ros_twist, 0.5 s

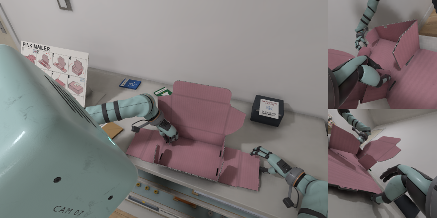R 576 -301 32, 39 59 -71, 39 59 71, 46, tips 13 10 104, 18 69 105, 4 69 105. L 547 29 38, 25 1 -97, 8 100 3, 0, tips 20 -34 103, 17 -42 105, 5 -38 102. Base. Camera 41 -171 691, 68 30 -67, 38 -92 -3

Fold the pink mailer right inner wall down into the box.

right_twist: {linear: {x: 0.000, y: 0.016, z: 0.000}, angular: {x: 0.00, y: 0.00, z: 0.00}}
right_gripper: {position: 0.047}
right_thumb: {thumb_x: 0.000, thumb_y: 0.000, thumb_z: 0.000}
right_index: {index_x: 0.000, index_y: 0.000, index_z: 0.000}
right_middle: {middle_x: 0.000, middle_y: 0.000, middle_z: 0.000}
left_twist: {linear: {x: 0.011, y: 0.001, z: -0.030}, angular: {x: 0.00, y: 0.31, z: 0.00}}
left_gripper: {position: 0.000}
left_thumb: {thumb_x: 0.000, thumb_y: 0.000, thumb_z: 0.000}
left_index: {index_x: 0.000, index_y: 0.000, index_z: 0.000}
left_middle: {middle_x: 0.000, middle_y: 0.000, middle_z: 0.000}
cmd_vel: {linear: {x: 0.000, y: 0.000}, angular: {z: 0.000}}
